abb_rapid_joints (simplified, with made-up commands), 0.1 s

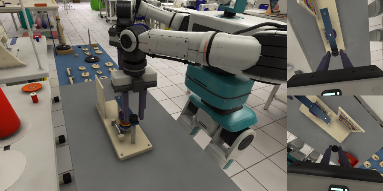R joints 113 46 -100 111 -73 90 -146, 413 -185 182, 0 1 -100, 51 -86 0, 28. L joints 107 21 -103 87 -74 85 148, 485 75 148, 0 0 -100, -99 11 0, 40. Torso joints 343. Base. Camera 673 502 532, -39 -75 -54, -90 44 4
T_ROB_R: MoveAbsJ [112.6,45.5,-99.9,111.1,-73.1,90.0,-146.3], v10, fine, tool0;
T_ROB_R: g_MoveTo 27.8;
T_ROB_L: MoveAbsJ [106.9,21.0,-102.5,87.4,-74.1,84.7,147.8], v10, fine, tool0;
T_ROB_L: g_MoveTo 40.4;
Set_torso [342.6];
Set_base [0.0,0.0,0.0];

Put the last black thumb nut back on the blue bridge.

T_ROB_R: g_MoveTo 0.5;
T_ROB_L: MoveAbsJ [107.3,21.0,-103.1,87.4,-73.7,84.3,156.1], v30, fine, tool0;
T_ROB_L: g_MoveTo 0.3;
